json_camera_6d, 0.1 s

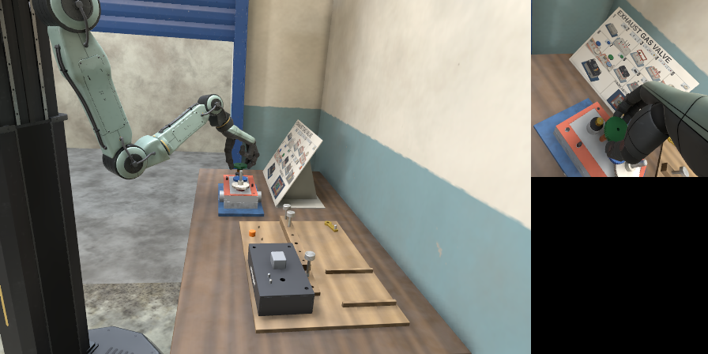R -96 -49 1367, -4 94 34, 89 -12 43, 45, tips 20 22 149, 30 86 150, 8 87 150, -13 52 67. Base. Camera 1343, 7 -94 -32
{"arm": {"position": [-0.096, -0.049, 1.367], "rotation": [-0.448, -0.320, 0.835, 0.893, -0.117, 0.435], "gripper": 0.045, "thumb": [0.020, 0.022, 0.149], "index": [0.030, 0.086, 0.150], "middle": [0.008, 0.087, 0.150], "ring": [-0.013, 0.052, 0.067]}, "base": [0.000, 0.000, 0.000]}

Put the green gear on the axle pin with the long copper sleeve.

{"arm": {"position": [-0.097, -0.044, 1.370], "rotation": [-0.448, -0.320, 0.835, 0.893, -0.117, 0.435], "gripper": 0.031, "thumb": [0.020, 0.035, 0.147], "index": [0.030, 0.080, 0.149], "middle": [0.008, 0.081, 0.148], "ring": [-0.013, 0.052, 0.067]}, "base": [0.000, 0.000, 0.000]}
